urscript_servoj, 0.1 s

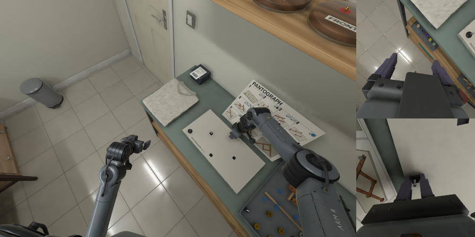R joints 64 22 -94 41 -63 -5 57, 570 -273 28, 0 0 -100, -78 62 1, 24. L joints -27 -1 3 133 -3 -78 0, 368 261 163, 47 2 -88, 1 -100 -2, 94. Torso joints 573. Base. Camera 219 14 864, 42 10 -90, 23 -97 0
servoj([1.1094, 0.3847, -1.6411, 0.7207, -1.0910, -0.0955, 0.9963]) # right
rq_move(189) # right
servoj([-0.4672, -0.0245, 0.0551, 2.3140, -0.0560, -1.3563, -0.0005]) # left
rq_move(0) # left
set_torso([0.573])
set_base([0.000, 0.000, 0.0000])

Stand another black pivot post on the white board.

servoj([1.1083, 0.3786, -1.6450, 0.7038, -1.0837, -0.0925, 0.9886]) # right
rq_move(167) # right
servoj([-0.4648, -0.0233, 0.0536, 2.3142, -0.0552, -1.3584, 0.0008]) # left
set_base([0.000, 0.000, -0.0003])
